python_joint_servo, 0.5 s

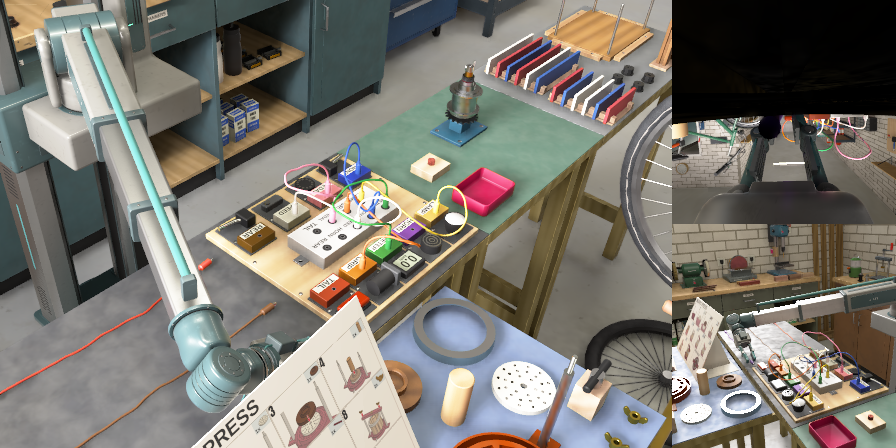R joints 23 81 200 199 57 -106 71, 830 -129 18, -1 88 -47, -100 -1 0, 20. Torso joints 624. Camera 1369 -743 960, -49 60 -63, 75 66 5
arm.servo_j([0.399, 1.420, 0.200, 0.199, 1.001, -1.852, 1.237])
arm.gripper.move(0.020)
torso.move(0.624)

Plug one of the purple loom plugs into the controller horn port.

arm.gripper.move(0.000)
